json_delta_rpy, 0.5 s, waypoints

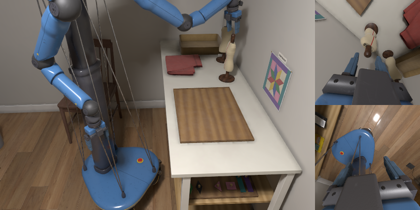R 92 -216 772, 0 0 -100, -27 -96 0, 94. L 501 676 1148, 13 14 -98, -89 45 -6, 50. Base. Camera 839 -885 1683, -41 70 -58, 88 48 -3

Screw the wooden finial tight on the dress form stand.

{"right": {"position": {"x": 0.0, "y": 0.0, "z": -0.3}}, "left": {"position": {"x": -48.6, "y": -53.1, "z": 14.7}, "rotation": {"roll": 12.1, "pitch": -10.9, "yaw": -1.2}}, "base": {"forward": -0.1, "left": 0.0, "turn_left": 0.0}}
